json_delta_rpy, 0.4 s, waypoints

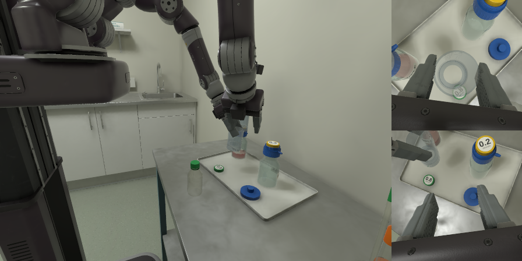R 457 -161 250, 45 38 -80, 64 -77 -1, 58. L 530 -13 177, 39 -38 -84, -70 -71 -1, 58. Base. Camera 144 -584 406, 33 88 -33, 94 -35 1

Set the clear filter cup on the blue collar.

{"right": {"position": {"x": -0.2, "y": -0.1, "z": 0.0}}, "left": {"position": {"x": 34.8, "y": -65.9, "z": 84.0}, "rotation": {"roll": -1.5, "pitch": -1.8, "yaw": -20.3}, "grip": 0.51}, "base": {"forward": -0.1, "left": -0.1, "turn_left": 0.0}}
